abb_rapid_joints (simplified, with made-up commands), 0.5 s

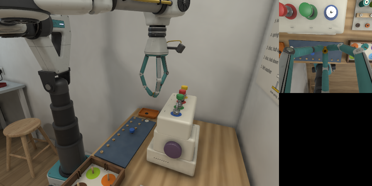R joints 96 40 -92 87 -86 91 -3, 557 -145 292, 0 0 -100, -64 -77 0, 10, tips 0 -12 199, 10 5 199, -10 5 199. Torso joints 420. Base. Camera 615 -671 500, -20 91 -36, 98 22 1
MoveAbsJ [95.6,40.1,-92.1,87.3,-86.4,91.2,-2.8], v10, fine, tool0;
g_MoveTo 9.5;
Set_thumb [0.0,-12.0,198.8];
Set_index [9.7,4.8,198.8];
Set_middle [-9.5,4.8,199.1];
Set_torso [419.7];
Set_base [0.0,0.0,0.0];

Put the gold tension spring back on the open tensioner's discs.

MoveAbsJ [95.5,34.5,-91.6,67.5,-86.9,92.3,-15.5], v200, fine, tool0;
g_MoveTo 0.0;
Set_thumb [0.0,-6.3,197.0];
Set_index [3.2,-0.8,196.3];
Set_middle [-2.0,-0.7,196.1];
Set_base [-0.1,0.0,0.0];
